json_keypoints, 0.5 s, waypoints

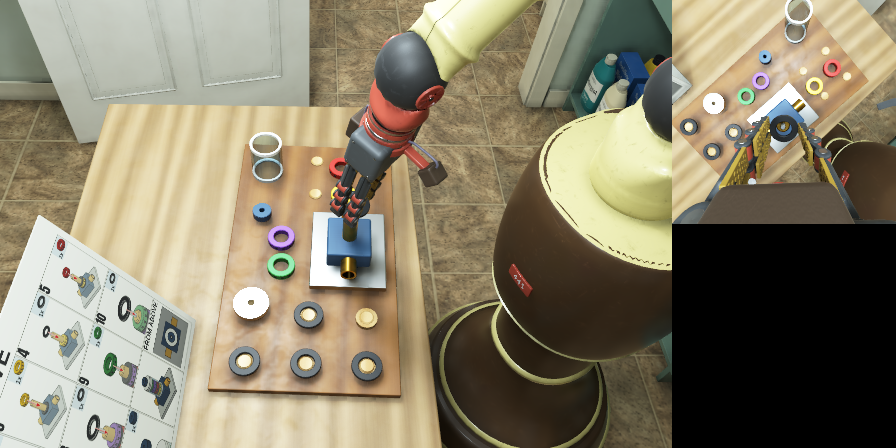R 484 -122 161, 7 -19 -98, -91 -42 1, 44. Camera 777 374 864, -28 -53 -80, -91 42 4
{"arm": {"points": [475.2, -99.6, 278.6, 513.2, -108.8, 160.7, 455.1, -135.8, 161.5]}}

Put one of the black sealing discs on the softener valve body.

{"arm": {"points": [481.0, -111.2, 269.5, 511.4, -114.7, 150.2, 461.1, -138.1, 151.0]}}
